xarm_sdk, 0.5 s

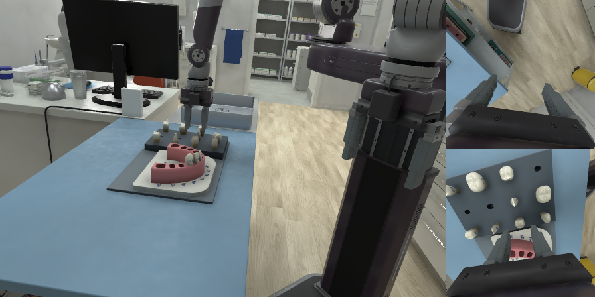R 383 -389 109, 0 1 -100, -72 69 1, 42. L 418 229 251, 0 0 -100, 0 100 0, 94. Base. Camera 873 443 439, -54 -75 -39, -82 56 8
right.set_servo_cartesian([383.4, -389.3, 108.6, 179.7, 0.2, -133.7])
right.set_gripper_position(384)
left.set_servo_cartesian([418.3, 228.9, 250.6, -180.0, -0.1, -180.0])
left.set_gripper_position(850)
base.move(0.0, 0.0, 0.0)

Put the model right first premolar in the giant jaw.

right.set_servo_cartesian([380.8, -392.7, 98.7, 179.9, -0.2, -132.2])
left.set_servo_cartesian([418.5, 229.3, 250.5, -180.0, -0.1, -180.0])
